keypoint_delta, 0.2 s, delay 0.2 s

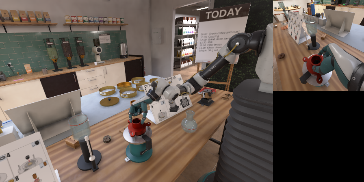R -27 382 542, -19 79 -58, -95 0 31, 26, tips 16 19 124, 15 74 125, 6 45 63, -10 43 55, -22 42 51. Base. Camera 1380, -3 37 93, 100 7 0

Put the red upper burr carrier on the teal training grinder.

R500508500486499505515499496t503522495i502479495m500500500r500500500l500500500 B500500500
